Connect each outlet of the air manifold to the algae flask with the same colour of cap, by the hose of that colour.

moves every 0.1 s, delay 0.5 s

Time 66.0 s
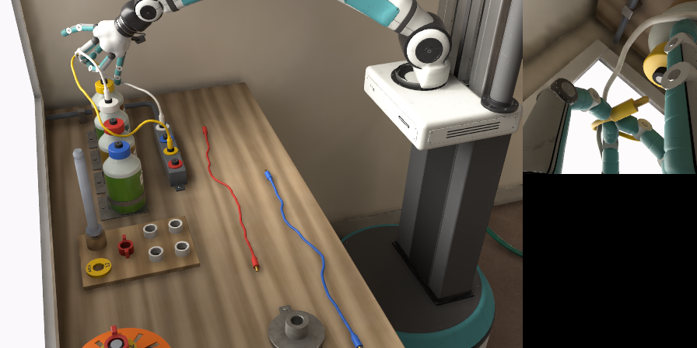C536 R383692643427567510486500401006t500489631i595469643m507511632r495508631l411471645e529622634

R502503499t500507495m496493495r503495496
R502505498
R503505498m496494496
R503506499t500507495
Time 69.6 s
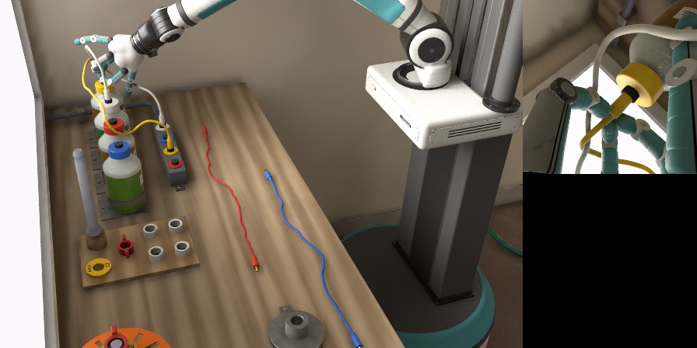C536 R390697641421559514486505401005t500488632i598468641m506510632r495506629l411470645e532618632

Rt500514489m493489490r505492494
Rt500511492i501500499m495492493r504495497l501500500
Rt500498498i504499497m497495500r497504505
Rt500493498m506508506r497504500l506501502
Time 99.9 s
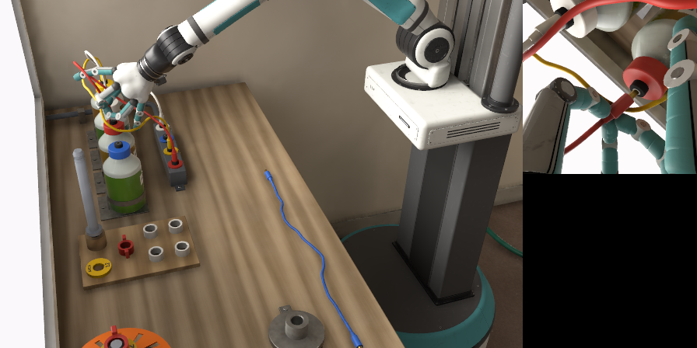C536 R405695590425566504495500400006t500487632i597468642m506511632r495506630l411471645e541611614

R503503497507500504500t500517486m492487488r508490491
R503507498t500517485m492486487r508489490
R502513499
R503518500t500517485
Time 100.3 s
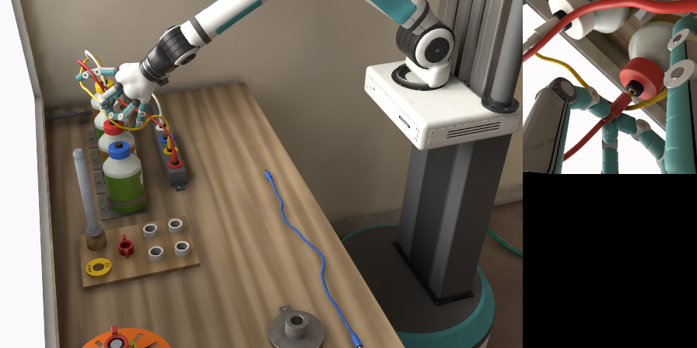C536 R405695590425566504494500400006t500487632i597468642m506511632r495506629l411471645e541610614

R503522500l501501500
R503524500
R503522499
hold
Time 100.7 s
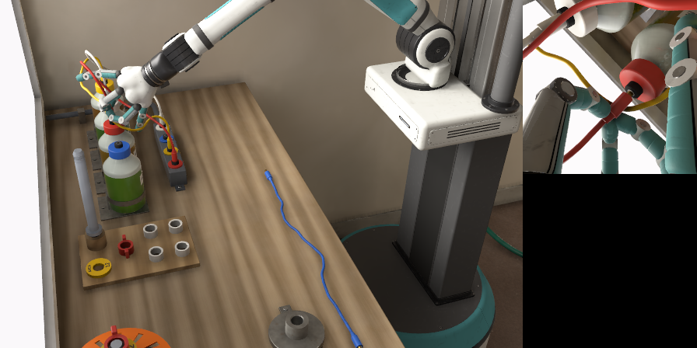C536 R405696589422563508494506400005t500487632i598468641m506510632r496506629l410471645e541611613

hold
R502510500t500516488m494487489r508490491
R501499501t500515489m495488490r507491492
R500497501t500514490m495489491r507491493
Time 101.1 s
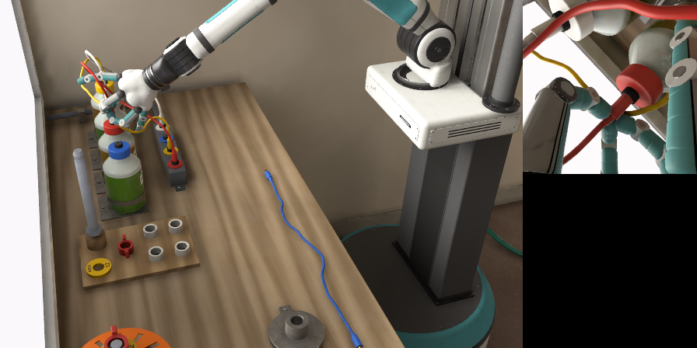C536 R406697589422562508494506400005t500488631i598468641m505510631r495505629l411471645e540612612

Rr506492493
R501498501t500513490m495490492
Rr506492493
hold
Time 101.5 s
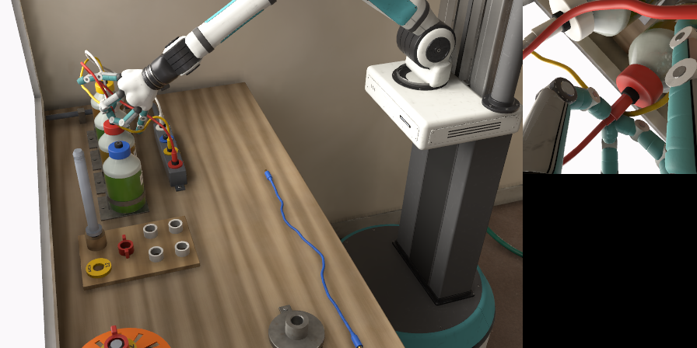C536 R406697589423563509495507400004t500488631i598468641m505510631r496506629l411471645e540612612

Rt500511492m495491493r505494495
Rt500509494m497493495r504495497
R501498502
hold
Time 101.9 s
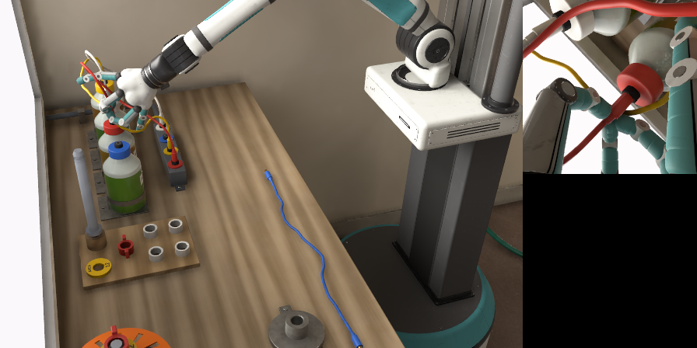C536 R405697589423563508494506400004t500488632i598468641m505510631r496505630l411471645e541612612

Rt500510492m495491493r504494495
Rt500512491m494490492r505493494
Rt500513490m494489491r506492493
Rt500492499i504499497m503502504r497504500l504501501
Rt500493498m507507506l512504505
Rt500492501i504499497r496504501l512504504
Rt500490503i505499497m507508505r494508506l512504504
Rt500487506m507508505r494508506l513504503
Rt500488505m507509505r494508506l513504503
Ri504499497m507509504r494509505l513504502
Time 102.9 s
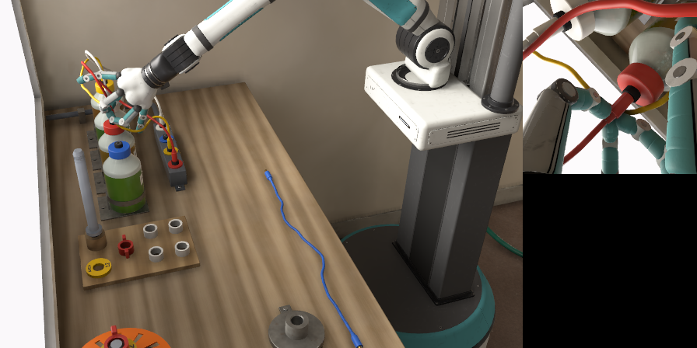C536 R406697589423563508494506400006t500488632i598468641m506511633r496506630l412472645e541611613

Rt500497502i502499498m507509504r494509505l510503501
Rt500499501m507509503r494509504l508502500
Ri500500499m505508503r494509504l506502500
Ri498501501m505506502r495507503l505502499
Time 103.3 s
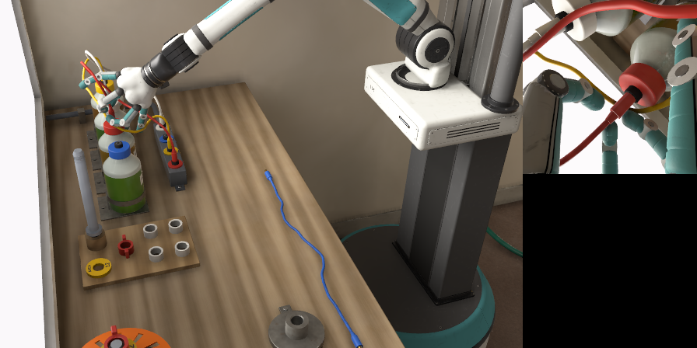C536 R405697590423563508494506400028t500475634i600467640m514519639r490514634l426476650e541611613

Rt500499501i497501501m503505502r496506503l505502499
Rt500497503i496501502m503503502r497504503l504501499
Rt500496505r497503503l505501499
R502499501t500493506r497504502l507502498
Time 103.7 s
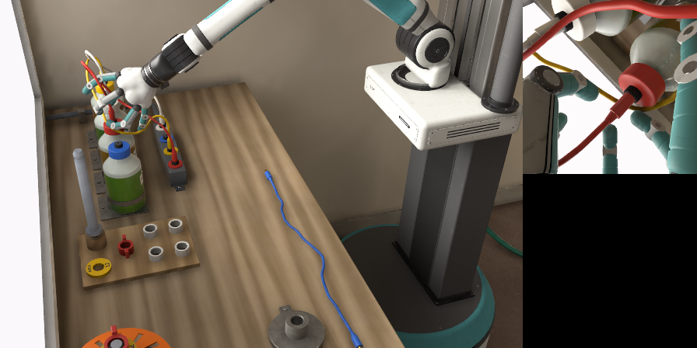C536 R405697590423563508494506400048t500468638i601467639m520527643r483524640l440480652e541611613

R506495501t500492506r498502502l507502498
R512488500l506502497
R521479499500501496500l506502497
R529471499500501491500i501500499
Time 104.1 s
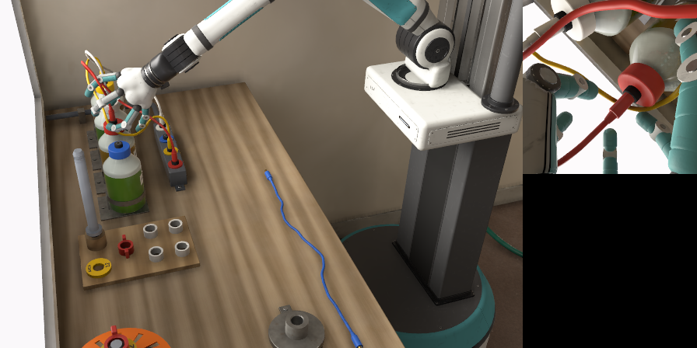C536 R405697590423563508494506400061t500466640i596468641m524534646r477532645l446483651e541611613

R531466499499500487500l502501499
R530464499499500485500
R527460499499500484500
R523458500499500484500
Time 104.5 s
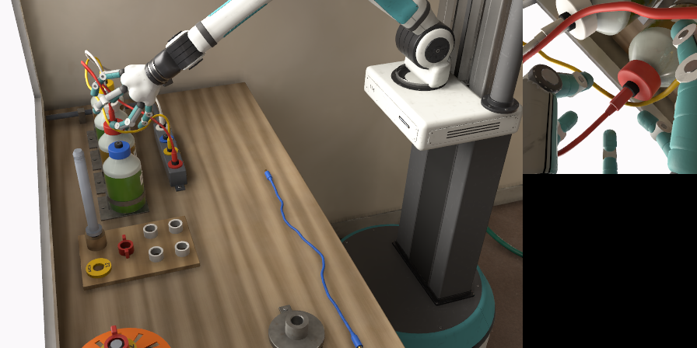C536 R409694589424564508494506400069t500457647i594469642m525534647r475534647l454485648e543609613

R517456501499500484500
R513454501499500484500
R508459502499500488500
R504467502
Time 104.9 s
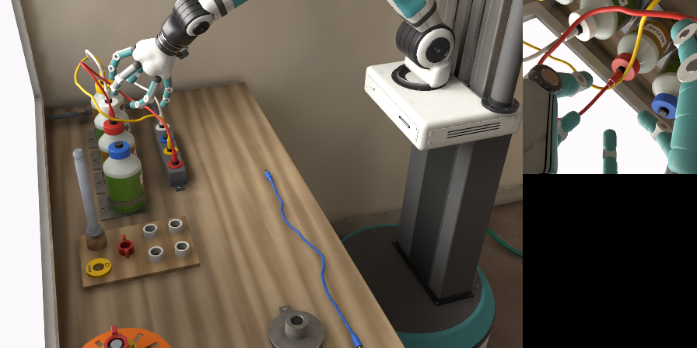C536 R424677588439579508495506400070t500457647i594469641m525534647r475534647l457486647e555599616

R502480502
R501492502
hold
hold
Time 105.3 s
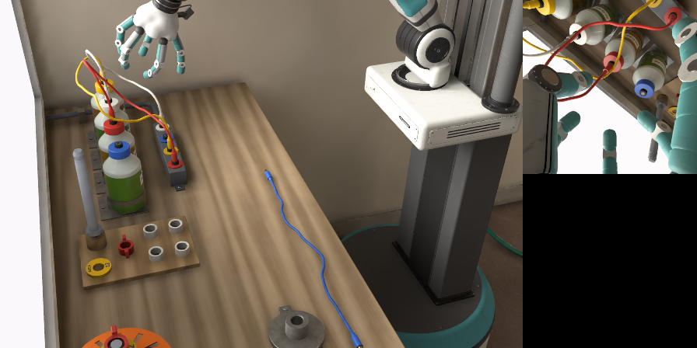C536 R430660588456590506497506400070t500457647i595469641m525534647r475534647l457486647e555599616

hold
hold
R514499505498504499500t500502497i518494488m499499497r501499497l454485498
R528501509495508499500t500505492m497496492r503496492l430477482
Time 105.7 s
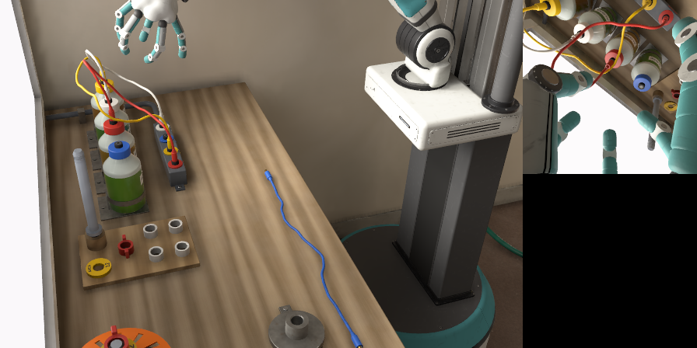C536 R431653588458591506497505400070t500457647i595469641m525534647r475534647l457486647e554599616

R540502512493511499500t500508489m495494489r505494489
R547506513492513498500t500510489m494493489r506492489l466489481
R549512511491514498500t500511493m494492493r506492493
R548517510491514497500m494492496r506492496
R546521508492514497500t500505499m494492499r506492499
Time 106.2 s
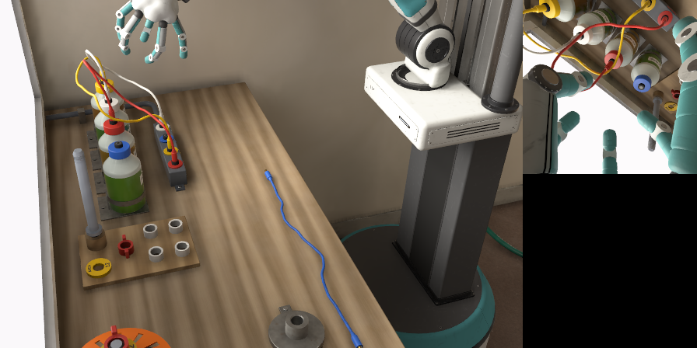C536 R433654589459591506494504400069t500457646i598468640m525534646r475534646l450484649e555598617

R544524506492515496500t500503499m497495499r504495499
R542528504492515495500t500503500m497496500r503496500
R539532503493514495500t500503500m498497500r502497500
R537535502494514495500t500504500
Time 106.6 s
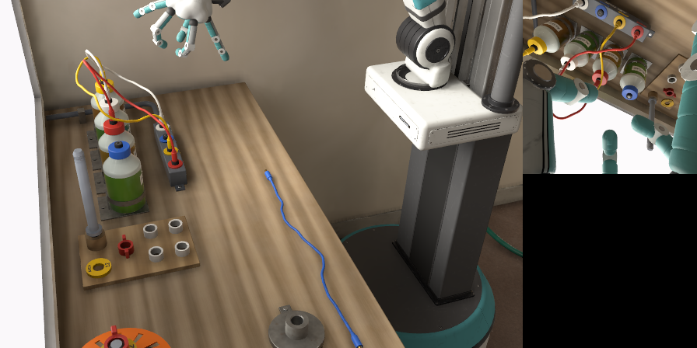C536 R452657593461592503475493403047t500469634i612463630m518526634r482525634l388464630e573589623

R534537501494514495500t500502499m500500499r500499499
R530540500494515494500t500505498i499501501m498497498r502497498l502501502
R527542499495515493500t500501500i500500499m500499500r501500500l499500500
R525544497495515493500t500501500i500500499m500499500r501499500
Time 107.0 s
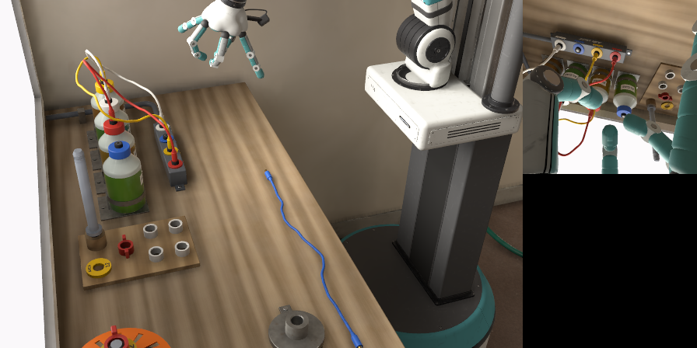C536 R472668595466594499454483413031t500475633i612463629m513518632r487518633l388463629e586584627

R522545497496515493500t500504498i497501502m498497498r503497498l503501503
R519546498497516492500t500501501i501500499m500501501r499501501l500499500
R516546498497516492500t500500501i501500500r499501501l500500499
R513546498498516493500r498502501
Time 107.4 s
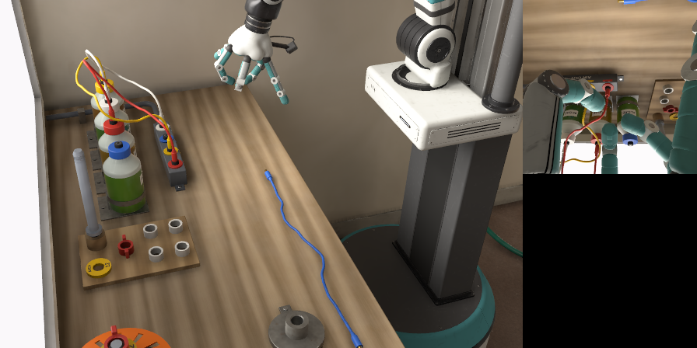C536 R487685595473596497434480428025t500478632i612463630m512516632r488516632l388464629e591584628

R510545498499515493500i501500499l499500499
R507539498501511491500
R504533499502506491500
R502528500501502495500
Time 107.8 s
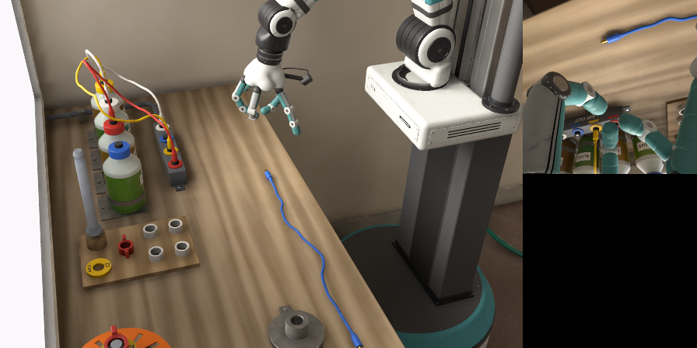C536 R497706594483599497417484447019t500482631i610464631m511514631r490514631l389464631e585585626

R502523501500501498500
R502513501
hold
hold
